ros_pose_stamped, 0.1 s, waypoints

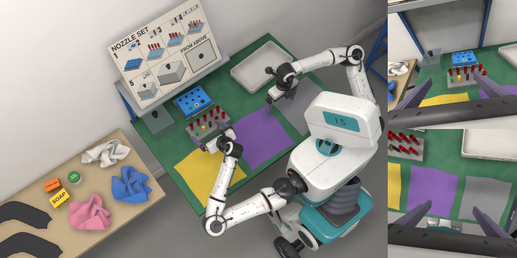R 372 -24 175, 0 0 -100, 0 -100 0, 128. L 482 315 165, 81 -1 -59, -3 -100 -1, 128. Base. Camera -244 720 1763, 42 -20 -88, -58 -81 -9
right_pose: {position: {x: 0.3715, y: -0.0239, z: 0.1745}, orientation: {x: -1.000, y: 0.000, z: 0.000, w: 0.000}}
right_gripper: {position: 0.1280}
left_pose: {position: {x: 0.4815, y: 0.3150, z: 0.1655}, orientation: {x: 0.892, y: -0.015, z: 0.452, w: 0.001}}
left_gripper: {position: 0.1280}
base: {forward: 0.0000, left: 0.0000, turn_left: 0.000}

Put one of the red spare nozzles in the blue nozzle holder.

right_pose: {position: {x: 0.3714, y: -0.0238, z: 0.1747}, orientation: {x: -1.000, y: 0.000, z: 0.000, w: 0.000}}
left_pose: {position: {x: 0.4719, y: 0.3144, z: 0.1564}, orientation: {x: 0.904, y: -0.002, z: 0.428, w: -0.002}}
